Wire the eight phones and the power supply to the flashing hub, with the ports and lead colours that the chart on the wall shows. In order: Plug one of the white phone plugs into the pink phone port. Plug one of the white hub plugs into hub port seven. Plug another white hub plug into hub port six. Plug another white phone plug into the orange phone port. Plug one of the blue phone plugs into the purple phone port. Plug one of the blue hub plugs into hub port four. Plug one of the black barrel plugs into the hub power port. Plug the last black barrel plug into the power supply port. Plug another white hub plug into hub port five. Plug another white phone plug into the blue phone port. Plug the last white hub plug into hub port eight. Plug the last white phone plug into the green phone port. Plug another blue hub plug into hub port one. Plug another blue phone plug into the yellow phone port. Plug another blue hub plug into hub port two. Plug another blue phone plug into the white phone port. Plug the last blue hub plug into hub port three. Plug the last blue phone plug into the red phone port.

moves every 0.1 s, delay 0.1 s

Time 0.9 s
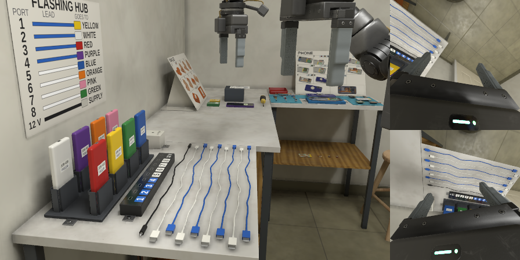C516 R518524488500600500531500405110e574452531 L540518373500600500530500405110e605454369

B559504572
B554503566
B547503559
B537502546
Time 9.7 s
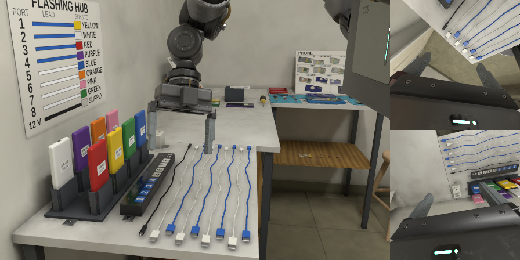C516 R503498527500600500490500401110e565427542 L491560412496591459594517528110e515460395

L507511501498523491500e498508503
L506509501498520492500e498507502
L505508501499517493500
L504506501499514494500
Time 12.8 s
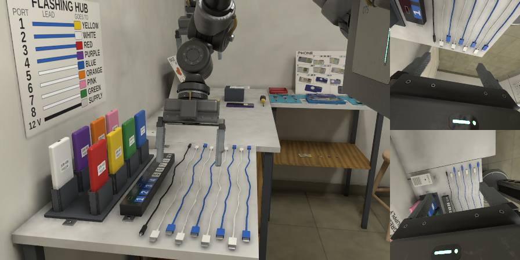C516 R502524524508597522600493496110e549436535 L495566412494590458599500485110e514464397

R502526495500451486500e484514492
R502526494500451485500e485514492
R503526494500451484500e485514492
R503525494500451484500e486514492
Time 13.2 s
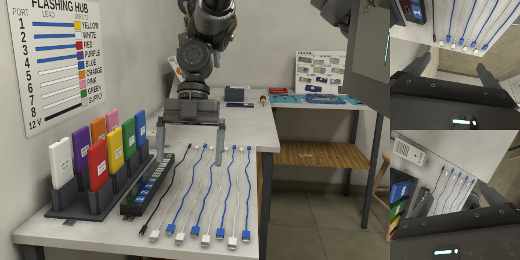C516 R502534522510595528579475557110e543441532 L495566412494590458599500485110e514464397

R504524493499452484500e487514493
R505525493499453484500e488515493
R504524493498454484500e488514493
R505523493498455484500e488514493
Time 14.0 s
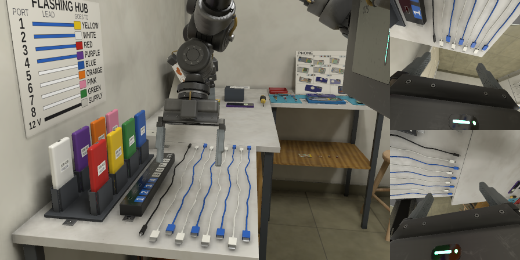C516 R505552517509592538461468587110e533452526 L495566412494590458599500485110e514464397

R505517493498466486500e492511494
R506517493498468487500e493511494
R505515494498471488500e494510495
R505513495499474489500e495510496
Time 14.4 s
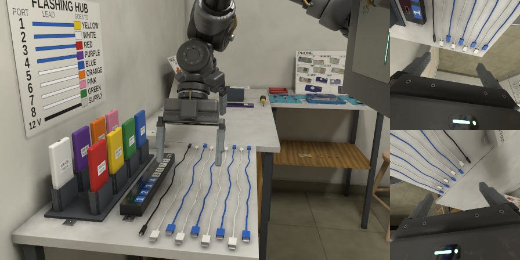C516 R507559514508591540421481559110e530457524 L495566413494590458599500485110e514464397

R504511495499477490500e495509496
R504510495499480492500
R504508496499483493500
R503507497499487494500
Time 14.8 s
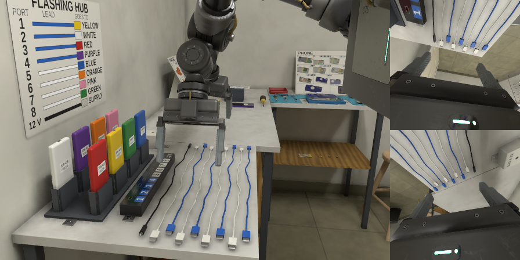C516 R509564512507591541405493531110e528460522 L495566412494590458599500485110e514464397

R502504498499490496500
R501503498500494497500
R501501499500497499500
hold
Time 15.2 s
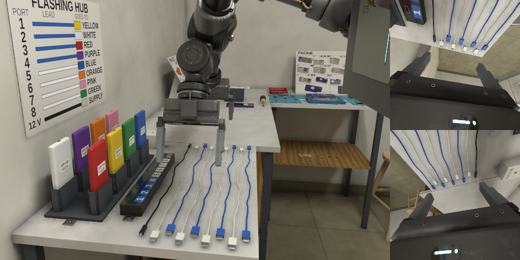C516 R510566511506591542401500516110e527461521 L495566412494590458599500485110e514464397

hold
hold
R499503503500500500477 L498503498500500500478
R497507506500500500460 L496507496500500500460
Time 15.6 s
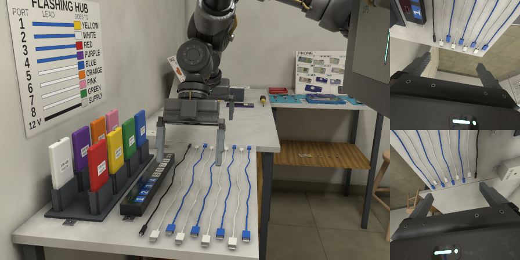C516 R510566511506591542401500515110e527462521 L495566413493590458599500485110e514464397

R493513512500500500460 L491513492500500500460
R490517516500500500460 L487517489501500500460
R488522522500500500465 L483523485501501500463
R486526525500500500460 L480526483500501500460
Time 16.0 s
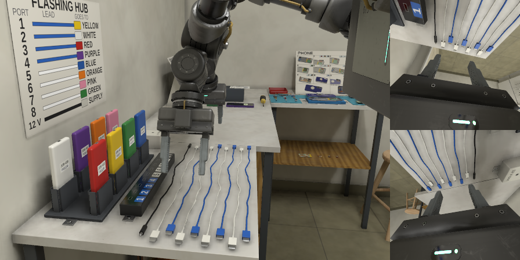C516 R507571516507591542401500515056e527465523 L491571409494591458599500485058e513467396

R485528526500500500471 L479528482500500500470e490527490
R485528526e498528515 L478527483500500500500e489531486
R487525524e500529518 L481525483
R489521521 L484522485
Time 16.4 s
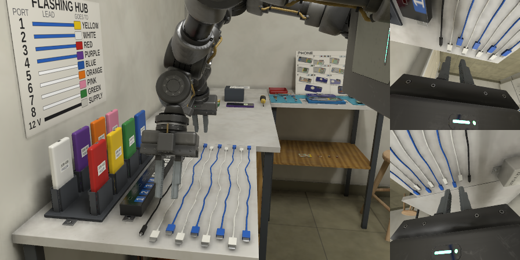C516 R501582526507591542401501516019e525474527 L483582402494591458599500485021e509476392

R492515514 L488516490
R495510510 L492510493
R498505504
hold
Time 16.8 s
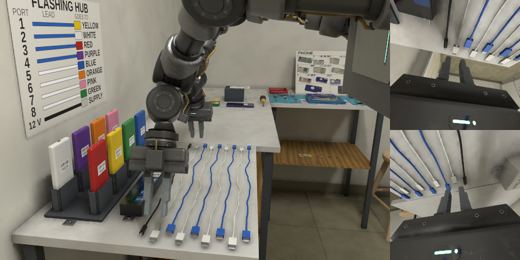C516 R499588532507591542401500516019e525481531 L478588399494591458599500484021e507483390

hold
L500500500
hold
R500501500 L500502500
R500504500500499500500 L500504500e499506498
R500510500 L499509500e498513497
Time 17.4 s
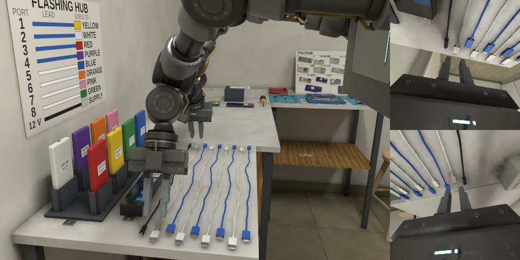C516 R498588532507591542401500516019e525482531 L478588399493591458599500484021e507484389

R500516500e499518503 L499515500e498519498
R499518500e499522504 L499519500e499519501
R500519501 L499519500e499516502
R500515501 L499515500e499512502
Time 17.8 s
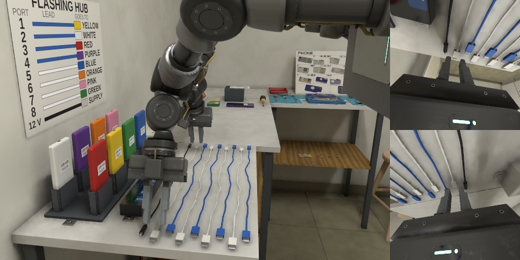C516 R498593532506591542401500515019e525487532 L478593398494591458599500484021e507490389

R501511500 L500510500
R500505499 L500505500
hold
L501501500
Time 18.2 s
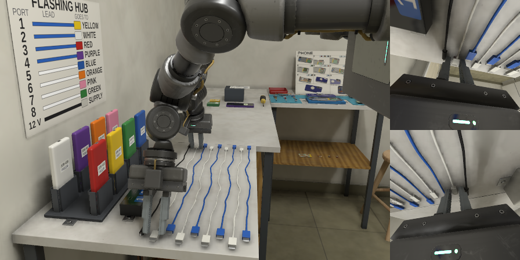C516 R498597532506591542401500515019e525491532 L478597399494591458599500484021e507493390

R500500500500499500481 L501500500500499500479
hold
hold
hold
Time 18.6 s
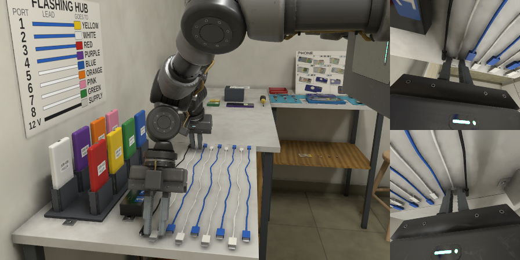C516 R498598532506591542401500514012e525491531 L478598399494591458599500485016e507494390

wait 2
R500497500 L500498500
R500494499499501500500 L500494501501500500500
R500489497497501501500 L500489502504500500500
R500485495494502501500 L501485504507499499500
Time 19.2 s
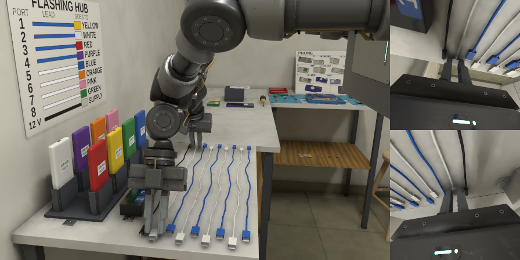C516 R498596532506591541401500514011e525491532 L478596399494591459599500485015e507493389

R499481493489503502500 L501481508511498499500
R498478490485504503500 L502479512515496498500
R496477490482506504500 L501480516518494499500
R495477490481507505500e526493542 L501483518519493500500
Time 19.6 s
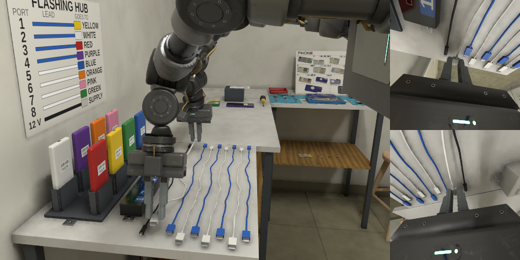C516 R498589529504596527402499518011e529485539 L478589402496596473599501489015e505486381

R494476493481509506500e528497542 L501487520519491501500
R494475496482510507500 L500489521519489502500
R493475498483511507500 L500490523519488502500
R493474498483511507500 L500491523518488503500
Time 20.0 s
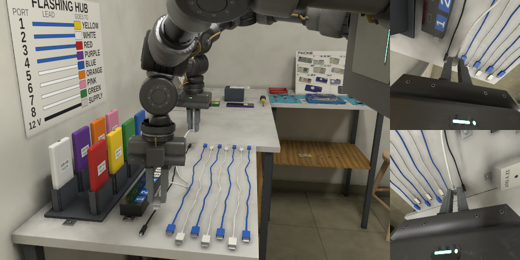C516 R495580526498600503405497530011e539482555 L478584410496600498600504502015e505482367

R492474499483511508500 L500491523518488503500
R492473499483511508500 L500491522518487503500
R492473500483511508500 L499491522518487503500
R491473499483512507500 L499490522518487504500
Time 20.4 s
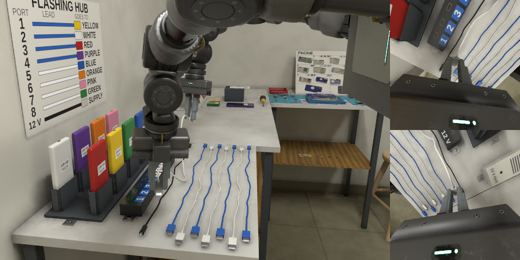C516 R492570526487597482411496545011e550481566 L478581419491598520598506520015e505485355

R491474497484512508500 L499490522518487504500
R489475496485513509500 L499490522518487504500
R488477495487514510500 L498491523517487504500
R486479494489515510500 L499492524516487504500
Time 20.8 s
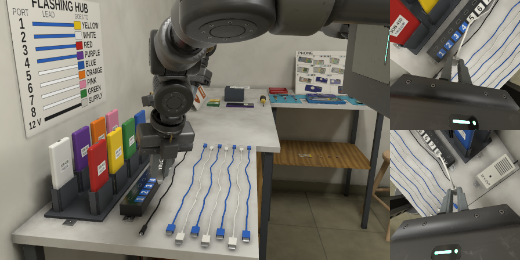C516 R488560525472590465420498560011e561483575 L478577427480590539593504537015e507490346

R484480492491515511500 L499494526515486506500
R483481491492516511500 L499496528513485507500
R484481491492517511500 L499498530511484509500
R483481492492517512500 L499500532509484509500e495517523
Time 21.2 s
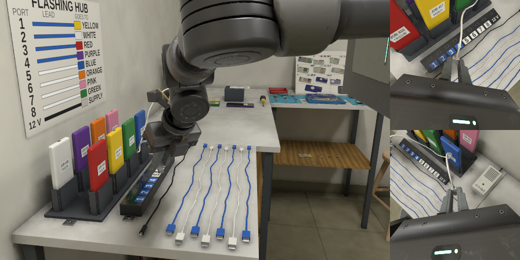C516 R482552522453580463434496575011e567485579 L477575438465579550584502555015e507497344

R484481492492517512500 L499500533509483510500e495518529
R484481492493517511500 L499501533508483510500e496519536
R484481492493517511500 L499501532508482510500e497522539
R484481491493516511500 L499501531508482510500e499523542
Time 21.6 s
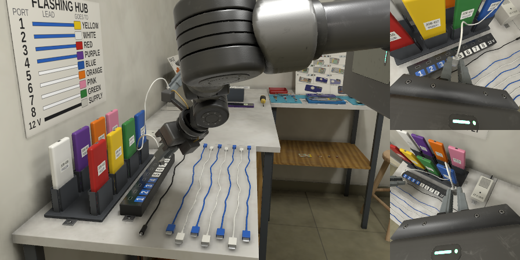C516 R476545519434568469454496589011e569487581 L476575450445568548569505573015e505504354

R486483493493515511500 L500501531509482510500
R488485494494513509500 L500500531508482511500
R491489496496510507500 L499501531508482511500
R494492497497506505500 L498502530507482510500
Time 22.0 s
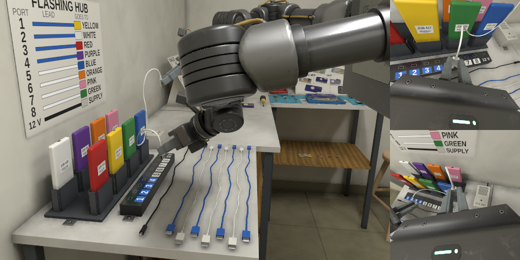C516 R471538516420556477472499596011e567489580 L476575462426554539549503587015e506513371

R497496498499503502500 L494505527506483508500
L491508524505483506500
R500500499500500500500 L488510518503485505500
L487511513501487503500
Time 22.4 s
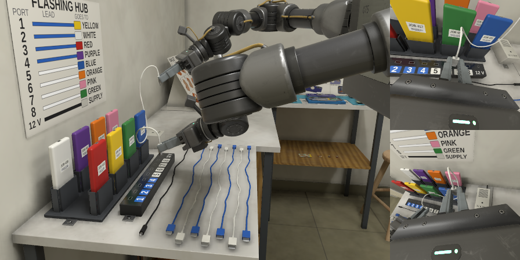C516 R470537516418554480476500597011e566489579 L473577472414544525527500596015e511524388

L488509508500491501500
L491507505500494500500
L495504502500497500500
hold
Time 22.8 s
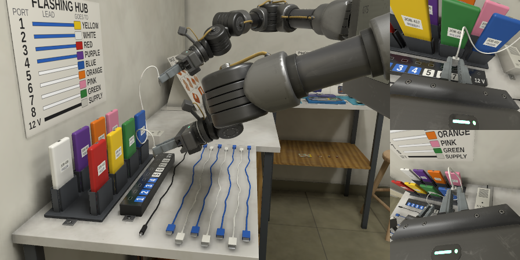C516 R470537516418553480476500597011e566489579 L469581475411542514516500599015e516528398

hold
hold
L501503503500500502500
L501506506500500503500
L501508507501500503500
